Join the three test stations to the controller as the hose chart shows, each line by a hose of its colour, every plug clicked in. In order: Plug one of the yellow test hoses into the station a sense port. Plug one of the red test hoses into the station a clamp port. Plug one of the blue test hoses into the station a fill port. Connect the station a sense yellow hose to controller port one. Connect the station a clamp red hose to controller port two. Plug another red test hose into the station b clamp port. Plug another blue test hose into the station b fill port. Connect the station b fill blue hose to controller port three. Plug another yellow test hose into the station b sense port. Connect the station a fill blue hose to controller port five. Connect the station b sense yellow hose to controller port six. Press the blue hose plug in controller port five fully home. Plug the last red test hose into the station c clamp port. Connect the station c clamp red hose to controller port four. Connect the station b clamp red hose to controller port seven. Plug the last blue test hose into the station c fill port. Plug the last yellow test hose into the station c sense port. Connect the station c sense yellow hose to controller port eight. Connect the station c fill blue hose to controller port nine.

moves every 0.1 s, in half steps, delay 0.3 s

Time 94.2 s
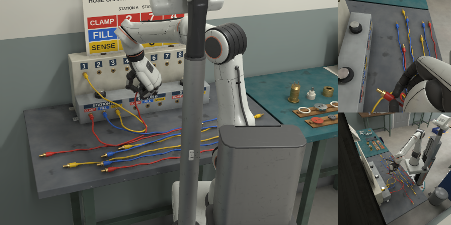C529 R471693632457586528589546497000t524552655i526578656m509564589r486561580l469559572e542606540

R418492558496470520500
R423496564495472518500
R441500563498480515500
R462504557501488510500
R480504544
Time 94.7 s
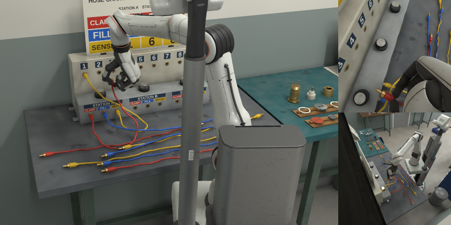C529 R446688639439578510579559519000t523552655i526578656m509564589r486561580l469559572e534609547

R491504532
R499502517
R502498506
hold
hold
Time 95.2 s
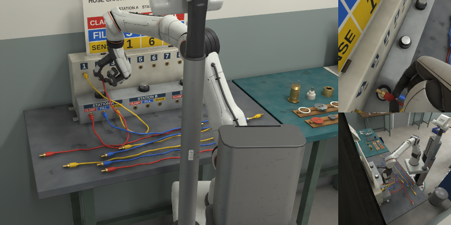C529 R437690650434575504574563524000t523552655i526578656m509564589r486561580l469559572e526615558

R504496507500490503500
R503492516500480503500
R502492517500482500500
R499494514500490500500
R498496513
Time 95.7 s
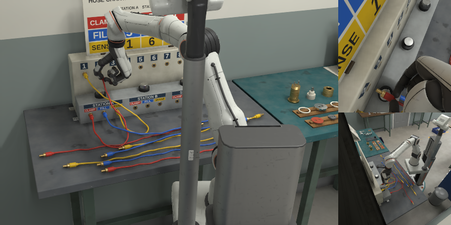C529 R437689652433574502572564528000t523552655i526578656m509564589r486561580l469559572e526615559

R498498513
R498498510
R498496507
hold
hold
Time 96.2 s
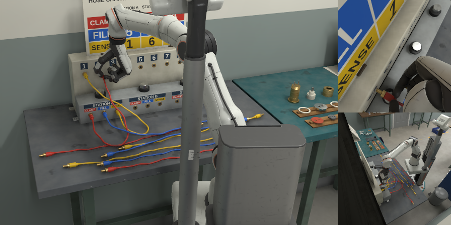C529 R436689656433574497570564533000t523552655i526578656m509564589r486561580l469559572e524618563

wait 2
R503498497
R506498489
R507498483
R508496482
R507496486
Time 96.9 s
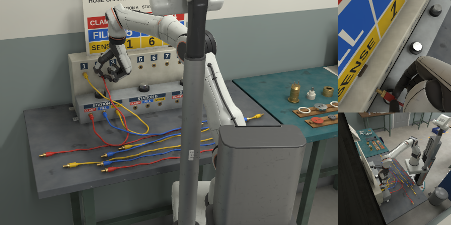C529 R436688656433574497569564533000t523552655i526578656m509564589r486561580l469559572e524618563

hold
R502498499499498498500
hold
hold
hold
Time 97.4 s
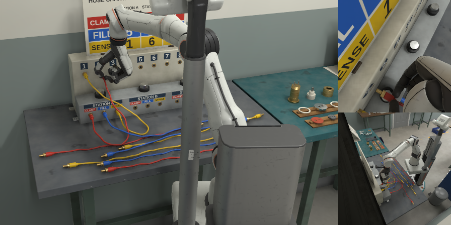C529 R437688653433574497569564533000t523552655i526578656m509564589r486561580l469559572e526616561

hold
hold
hold
hold
hold
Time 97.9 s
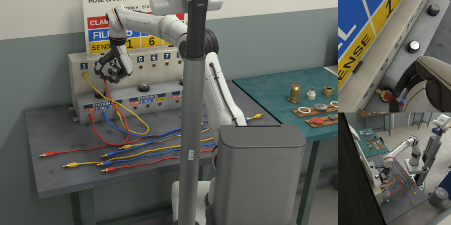C529 R437689653434575496570564533000t523552655i526578656m509564589r486561580l469559572e525617561

hold
hold
R500494503
R498492507497502500500
R497494508
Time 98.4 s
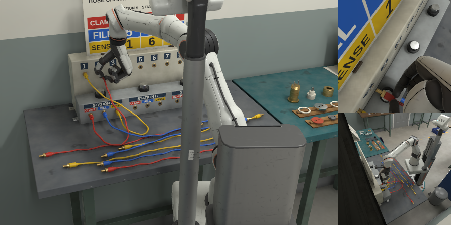C529 R437689653434575496570564533000t523552655i526578656m509564589r486561580l469559572e525617561

R498496510
R499498508
R498498507
hold
R500496503
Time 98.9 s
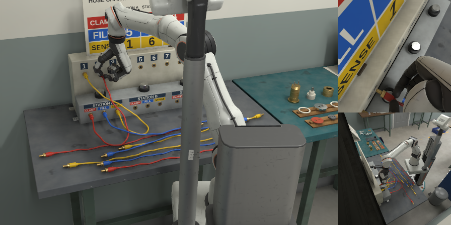C529 R436688655434575496570564532000t523552655i526578656m509564589r486561580l469559572e524619564

hold
hold
hold
R505496496
R506496489
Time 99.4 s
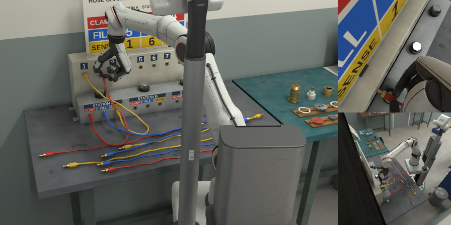C529 R436688656434575496570564531000t523552655i526578656m509564589r486561580l469559572e523619564

R507496483
R508498482
R507498486
hold
hold
hold
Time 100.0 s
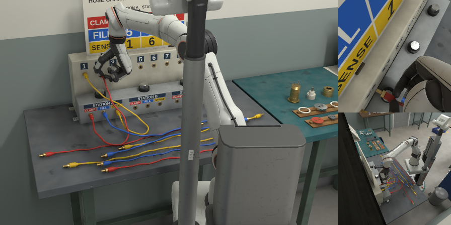C529 R437688654434575496570564532000t523552655i526578656m509564589r486561580l469559572e525617562

hold
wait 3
R500500503
R498502507502498499500
R498502510
R498498510
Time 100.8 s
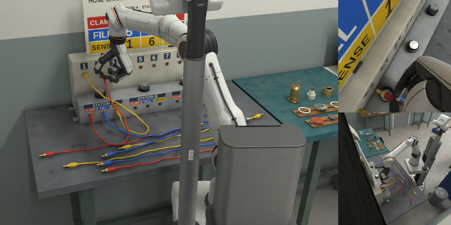C529 R437688653434575496570564532000t523552655i526578656m509564589r486561580l469559572e525617562

R498498510
R499498508
hold
hold
R502496499
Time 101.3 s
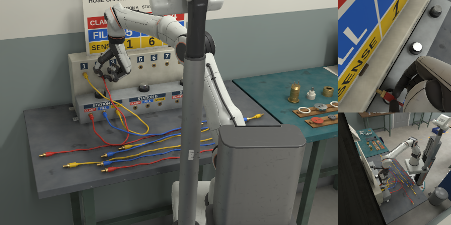C529 R436689656434575495570563533000t523552655i526578656m509564589r486561580l469559572e523619564

hold
hold
R500494503
R500494506
R499494508
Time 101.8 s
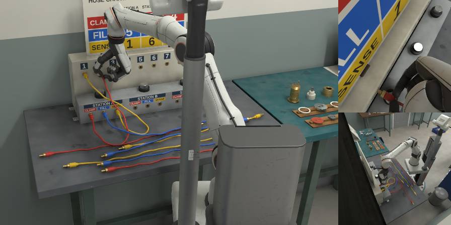C529 R436689656434575495570563533000t523552656i526578656m509564589r486561580l469559572e523620565

R498494510
R499496508
hold
hold
hold
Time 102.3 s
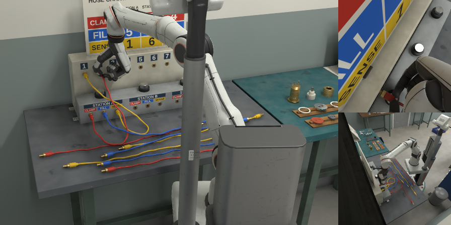C529 R435688658434575495570563532000t523552655i526578656m509564589r486561580l469559572e522621566

R504496499t505520489i504482490
R505498496500500500500
R506500495t503515492i502488493m500500503r500499502l501499502
R505498496t502503497i500500498m500499506r500499505l501499505
Rt501495500i499509500m500496512r500495510l502496508
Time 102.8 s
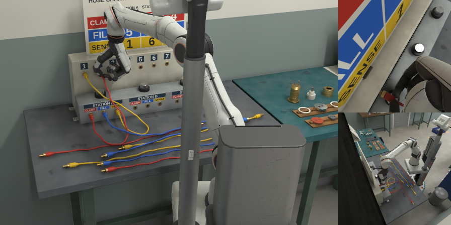C529 R435689658434575495570563533000t523552656i526578656m509564589r486561580l469559572e522621566

Rt501493500i499510500m500498512r500497511l501498509
Rt501493500i499509501
Rt500497500i499503501m499501505r500500503l500500503
Rr500500502l500500502
Rt500501500i500499500
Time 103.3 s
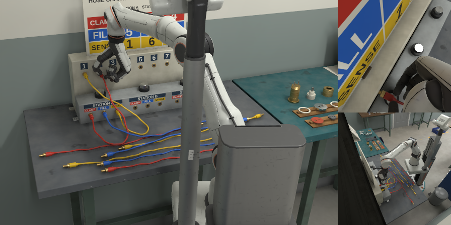C529 R436689658434575495570563532006t524547655i525587656m509561602r486557591l470555582e522620566

R500500494501506502500
R499504490503512503500m500501500
R498504489504514502500
R498502491504514502500
R500498494
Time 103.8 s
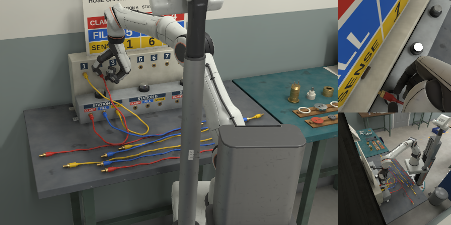C529 R435689657434575498571564530008t524546655i525589657m509561605r486557594l469556585e523620565

Ri500499500
hold
R502498499t500502500i500497500
Rt500504500i501494500
Rt500504500
Rt500504500i501494500
